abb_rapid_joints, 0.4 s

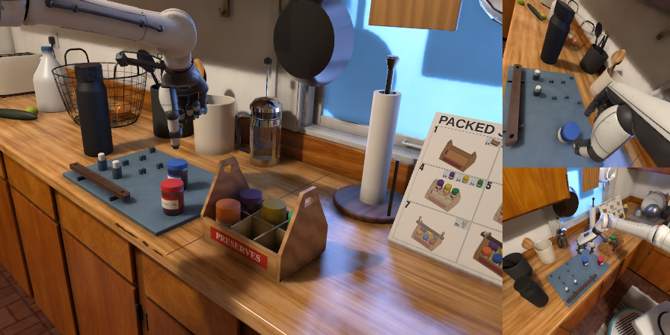R joints -15 28 75 15 68 -84, 684 286 162, 0 -1 -100, 39 92 -1, 37, tips 21 26 176, 21 107 178, 9 62 105, -14 57 94, -30 55 84. Torso joints 503. Base. Camera 392 -695 495, 42 82 -38, 89 -45 2
MoveAbsJ [-14.9,28.1,74.6,15.0,67.5,-84.1], vmax, fine, tool0;
g_MoveTo 37.3;
Set_thumb [21.3,25.7,176.3];
Set_index [21.1,107.2,178.1];
Set_middle [9.0,61.6,105.1];
Set_ring [-13.8,57.3,93.9];
Set_little [-30.3,55.2,84.4];
Set_torso [503.2];
Set_base [0.0,0.0,0.0];

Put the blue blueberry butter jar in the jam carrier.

MoveAbsJ [-15.1,28.9,77.5,18.2,63.6,-86.4], vmax, fine, tool0;
Set_thumb [21.3,25.1,176.3];
Set_index [21.0,106.9,178.1];
Set_middle [8.9,62.2,104.6];
Set_ring [-13.9,57.4,94.0];
Set_little [-30.0,54.4,83.7];
Set_base [0.0,0.2,0.0];
